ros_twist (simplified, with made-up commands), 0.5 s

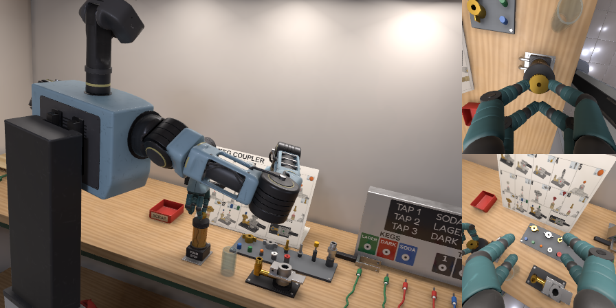R 522 -274 1136, 49 42 -76, 65 -76 0, 72, tips 19 -44 131, 19 44 131, -19 44 131, -19 -44 131. L 403 -76 1022, 0 0 -100, -93 -38 0, 22, tips 19 19 130, 19 -19 130, -19 -5 126, -19 5 126. Base. Camera -719 -968 1730, 78 54 -33, 60 -79 11

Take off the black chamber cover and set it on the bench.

right_twist: {linear: {x: 0.000, y: 0.000, z: 0.000}, angular: {x: 0.00, y: 0.00, z: 0.00}}
right_gripper: {position: 0.072}
right_thumb: {thumb_x: 0.000, thumb_y: 0.000, thumb_z: 0.000}
right_index: {index_x: 0.000, index_y: 0.000, index_z: 0.000}
right_middle: {middle_x: 0.000, middle_y: 0.000, middle_z: 0.000}
right_ring: {ring_x: 0.000, ring_y: 0.000, ring_z: 0.000}
left_twist: {linear: {x: -0.014, y: -0.020, z: 0.002}, angular: {x: 0.01, y: 0.00, z: 1.38}}
left_gripper: {position: 0.007}
left_thumb: {thumb_x: 0.000, thumb_y: 0.000, thumb_z: 0.000}
left_index: {index_x: 0.000, index_y: 0.000, index_z: 0.002}
left_middle: {middle_x: 0.000, middle_y: -0.002, middle_z: 0.000}
left_ring: {ring_x: 0.000, ring_y: 0.000, ring_z: 0.000}
cmd_vel: {linear: {x: 0.000, y: 0.000}, angular: {z: 0.000}}
